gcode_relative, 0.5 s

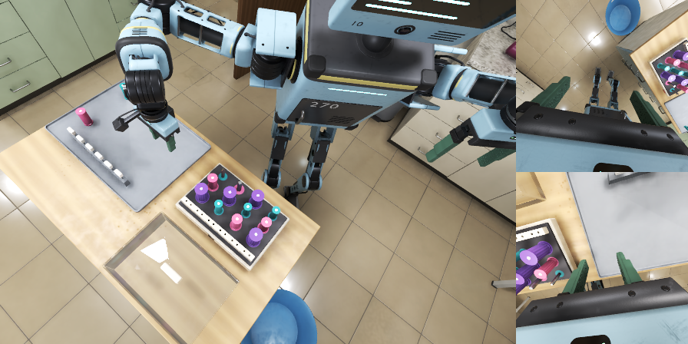R 270 -533 1035, 1 0 -100, -62 -79 -1, 52. L 412 129 1284, 0 0 -100, 0 -100 0, 110. Base. Camera 695 -343 1692, -46 11 -88, -1 99 13

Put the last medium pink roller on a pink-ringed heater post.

T1 G91 G1 X-50.2 Y-105.9 Z-0.6 A-0.1 B0.2 C0.0 S56.7
